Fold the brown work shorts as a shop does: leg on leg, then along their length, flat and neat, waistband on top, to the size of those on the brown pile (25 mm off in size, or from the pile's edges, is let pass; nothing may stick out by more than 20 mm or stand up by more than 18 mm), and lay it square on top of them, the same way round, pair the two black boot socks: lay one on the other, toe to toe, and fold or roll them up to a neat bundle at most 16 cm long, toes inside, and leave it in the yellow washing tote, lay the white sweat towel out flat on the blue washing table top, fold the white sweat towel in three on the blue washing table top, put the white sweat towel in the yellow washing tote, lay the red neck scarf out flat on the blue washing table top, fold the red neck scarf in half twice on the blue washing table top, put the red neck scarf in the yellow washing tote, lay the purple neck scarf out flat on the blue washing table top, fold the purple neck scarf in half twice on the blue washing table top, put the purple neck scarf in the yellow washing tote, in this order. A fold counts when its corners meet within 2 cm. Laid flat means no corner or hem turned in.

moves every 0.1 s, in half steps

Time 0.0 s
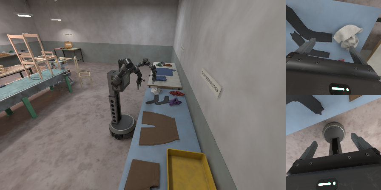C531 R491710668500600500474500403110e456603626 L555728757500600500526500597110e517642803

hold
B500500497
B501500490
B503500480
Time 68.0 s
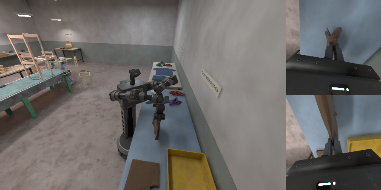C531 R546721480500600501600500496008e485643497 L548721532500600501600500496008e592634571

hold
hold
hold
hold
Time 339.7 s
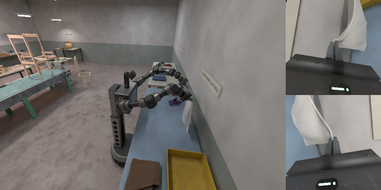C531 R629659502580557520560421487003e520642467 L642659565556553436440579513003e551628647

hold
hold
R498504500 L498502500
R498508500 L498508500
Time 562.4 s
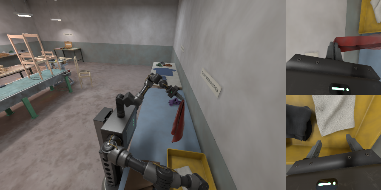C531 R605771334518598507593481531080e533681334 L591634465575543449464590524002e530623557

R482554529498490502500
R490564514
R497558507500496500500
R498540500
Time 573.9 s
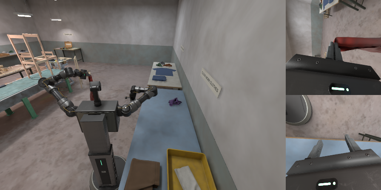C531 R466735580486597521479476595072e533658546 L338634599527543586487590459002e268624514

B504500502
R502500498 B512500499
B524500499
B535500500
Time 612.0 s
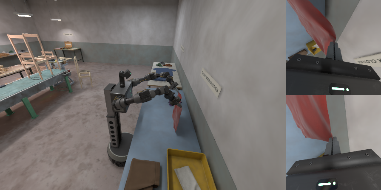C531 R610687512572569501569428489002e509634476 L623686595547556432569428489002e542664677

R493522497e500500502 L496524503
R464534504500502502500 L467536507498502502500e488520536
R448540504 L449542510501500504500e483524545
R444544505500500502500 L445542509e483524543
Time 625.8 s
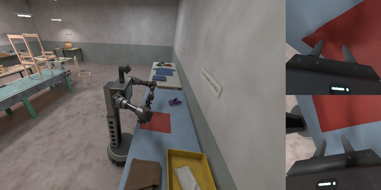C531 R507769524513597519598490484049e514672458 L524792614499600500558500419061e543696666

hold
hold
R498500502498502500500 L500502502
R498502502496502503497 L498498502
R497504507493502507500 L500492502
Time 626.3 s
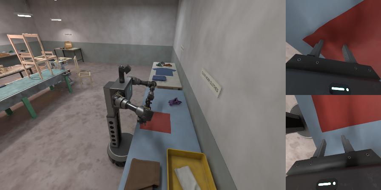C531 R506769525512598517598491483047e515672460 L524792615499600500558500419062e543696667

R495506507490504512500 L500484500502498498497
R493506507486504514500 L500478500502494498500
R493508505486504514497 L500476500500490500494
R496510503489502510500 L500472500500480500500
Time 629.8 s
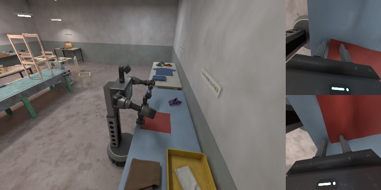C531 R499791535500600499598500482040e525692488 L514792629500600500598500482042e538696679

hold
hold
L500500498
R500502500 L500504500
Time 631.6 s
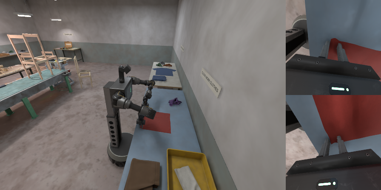C531 R500792535501600499598499482025e525692487 L515792628500600500598500482025e538696679

R508506499500500500495 L506506499500500500495
R508506499 L506504499
R508504499500500500495 L506504501500500502495
R508504499 L508506501
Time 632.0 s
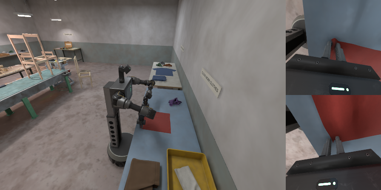C531 R501792535501600500598499482015e525692487 L516792628500600500598500481015e538696679

R508504499500500502495 L508506499500500500495
R508506499 L508506499
R508506497500502500497 L506504499500500500497
R508506497 L508504499
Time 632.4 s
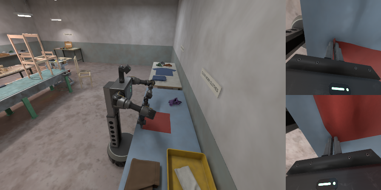C531 R503792534500600500598500481005e525691486 L518792628501600500598499481005e538696679

R508504497500500500495 L506506499500500500495
hold
L504504499
R504506497
hold
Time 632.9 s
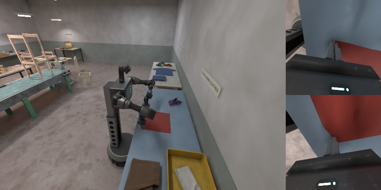C531 R504792534500600500598500481000e525691485 L518792628501600500598499481002e538695679

hold
R502504500 L502502500500498502500
R502500500 L502500500
R504494497 L504494499
R504488497 L504486499
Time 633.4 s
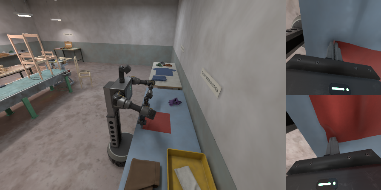C531 R504792534500600500598500481000e525691485 L519792628500600500598500482002e539695679

R504480499 L504480499
R504478499 L506478499
R506480499 L506480499
R508482499 L508482499
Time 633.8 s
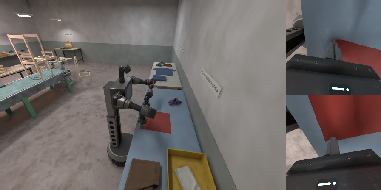C531 R505787534501600500598499481000e525687485 L520787627500600500598500482002e540692679

R506488499 L506488499
R502494500 L502494500
R500498500 L500498500
hold
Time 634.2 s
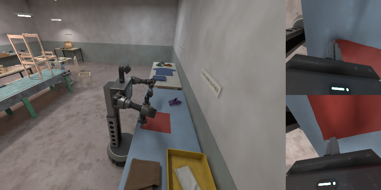C531 R506786534500600500598500481000e526686485 L521786627500600500598500482002e540690679

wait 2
R498500500500500502510
R496500499500500502519
R489500498
R483502497500500500537
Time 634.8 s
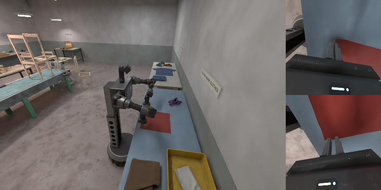C531 R505786534500600500598500481019e526686485 L521786627500600500598500482002e540690679

R478506500
R476510500500500500511
R478516501
R486522502
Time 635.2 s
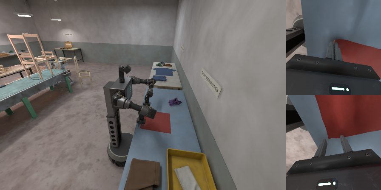C531 R500788533500600500598500482044e525689485 L521786627500600500598500482002e540690679

R494524501
R498520500
R500514498
R500508500
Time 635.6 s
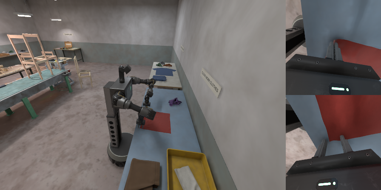C531 R500792534500600500598500482044e524693485 L521786627500600500598500482002e540690679

hold
hold
hold
R500504500
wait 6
R500504500500500500495
R504504499
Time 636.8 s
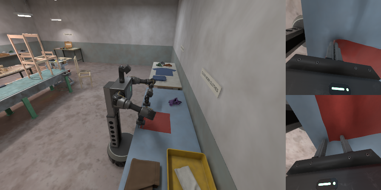C531 R500792534500600500598500481044e524693486 L521786627500600500598500482002e540690679

R506504499500500502489
R506504497
R504504497500500502495
R506504497
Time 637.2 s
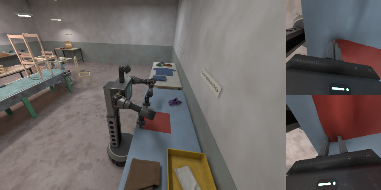C531 R501792533500600500598500481027e524693485 L521786627500600500598500482002e540690679

R506504499500500500495
R508506499
R508504499500500500494
R510504498
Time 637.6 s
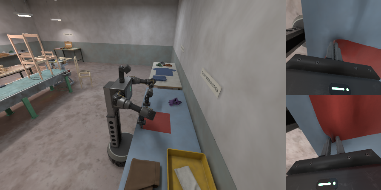C531 R502792533500600500598500482016e524692484 L521786627500600500598500482002e540690679

R508504499500500502495
R508506497
R506506497500500500497
R508504497
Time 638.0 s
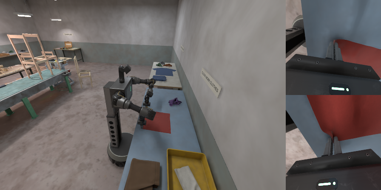C531 R503792533500600500598500482006e524692484 L521786627500600500598500482002e540690679

R506504499500500500495
R506504499
hold
R504506499
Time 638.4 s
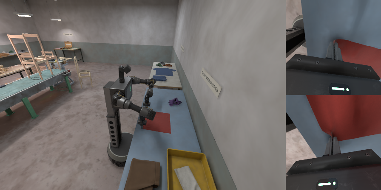C531 R504792533500600500598500482002e524692483 L521786627500600500598500482002e540690679

hold
hold
R502504498 L504498499
R502500498 L506494499
R504492499 L510490498
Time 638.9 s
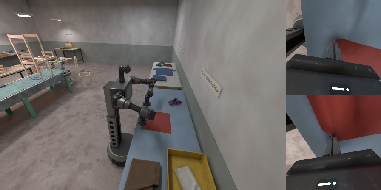C531 R504792533500600500598500482002e524692483 L521785627500600500598500482002e540690679

R504484499 L512484496
R508472499 L514480496
R512466498 L514478496
R518462497 L514478498
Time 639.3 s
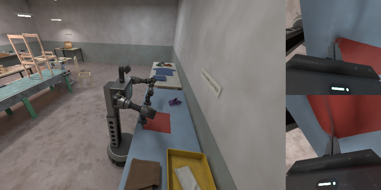C531 R506786532500600500598500482002e525687483 L524781627500600500598500482002e541687679

R526458496 L516476497
R530456495 L516476497
R531458493 L520474497
R533458493 L522472497
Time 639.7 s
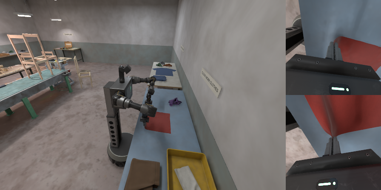C531 R513777531500600500598500482002e525679480 L528776626500600500598500482002e542682679

R534460495 L527472494
R536464494 L531472493
R540466494e499460492 L538470494
R539468492e501458494 L540472494e506464497
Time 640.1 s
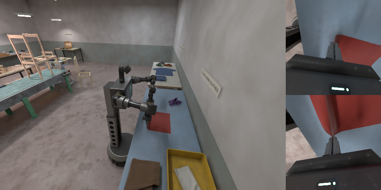C531 R520770530500600500598500482002e525671478 L535770625500600500598500482002e542677679

R539470492e497468494 L541472493e505466493
R537474492 L539476492
R531480493 L533480493
R526484496 L530482495
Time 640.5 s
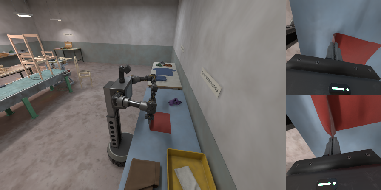C531 R527765528500600500598500482002e524665476 L543765623500600500598500482002e543671678

R520490497 L522486499
R514494498 L514492498
R510496498 L508496499
hold
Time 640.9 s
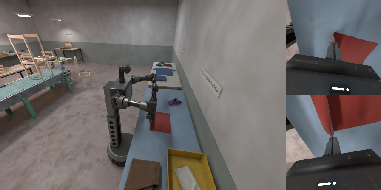C531 R530763528500600500598500482002e524663476 L545763623500600500598500482002e543670678

L502500500
hold
hold
hold
B504500499
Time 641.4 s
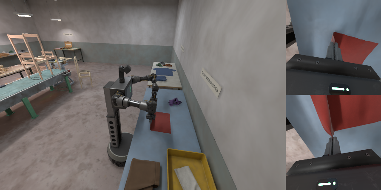C531 R530763528500600500598500482002e524663476 L546763623500600500598500482002e543670678

B516500498
R502500500 B531500496
B544500494
B551500492
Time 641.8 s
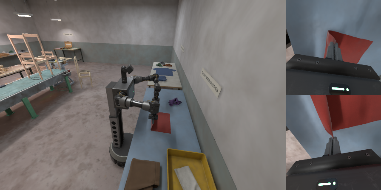C531 R541763525501600500598499481002e535663473 L557763620500600500598500481002e556670675

B552500492
B547500492
L494496501500500500500 B533500495
B517500497
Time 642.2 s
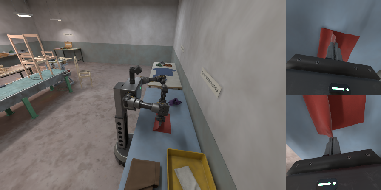C531 R560764520500600500598500479002e552663468 L578764614499600500598501479002e577670669

hold
hold
hold
hold
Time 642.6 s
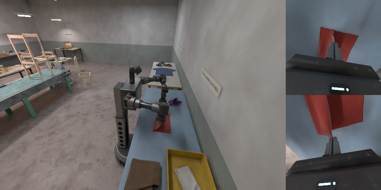C531 R560763520501600500598499479002e552663468 L578763614500600500598500479002e578670669

hold
hold
hold
hold
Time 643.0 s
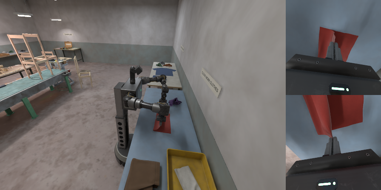C531 R560763520500600500598500479002e552663468 L579763614499600500598501479002e578670669

hold
hold
hold
hold
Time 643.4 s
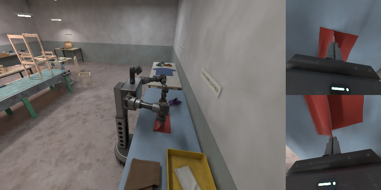C531 R560763520500600500598500479002e552663468 L579763614499600500598501479002e578670669

hold
hold
hold
hold
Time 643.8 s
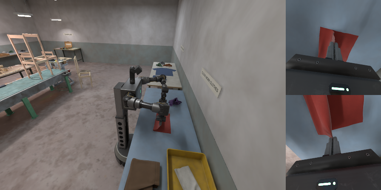C531 R560763520500600500598500479002e552663468 L578763614499600500598501479002e578670669

R502500500 L502500500
R504502499500500502500 L504502499500500502500
R510504498501500504500 L508504499501500504500
R516506497501498506500 L512506498501498506500
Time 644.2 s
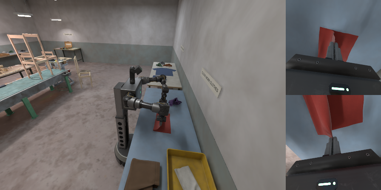C531 R561764519499600500598501479002e552664468 L579764614498600500598502479002e578670668

R522508497501498508500 L518508497501498508500
R526512496502498510500 L524512496501498508500
R529516493502498512500 L528516496502500510500
R533518493504498512500 L530518495502498512500
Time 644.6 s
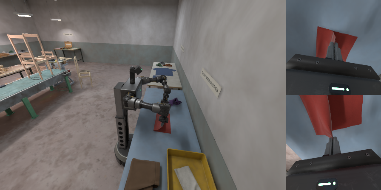C531 R566766519492600501598508480002e553666469 L584766613492600501598508480002e579671666

R536522494504498514500 L532520495504498514500
R536524494502498514500 L532524495504498515500
R536526494502498514500 L532526495503498516500
R536526494502498514500 L532528495502498514500e513508451
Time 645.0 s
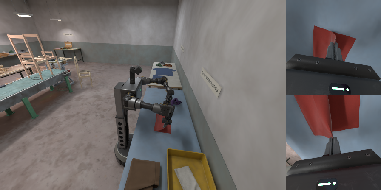C531 R574771517482598504597519482002e555670474 L590771612481598504596520482002e581675658

R533528493502500514500 L532528495502500514500e511500444
R531530493502500514500 L531528493502500514500e512510437
R529534493502500514500 L529532493502500514500e506522438
R528536496502500514500 L526536496504500514500
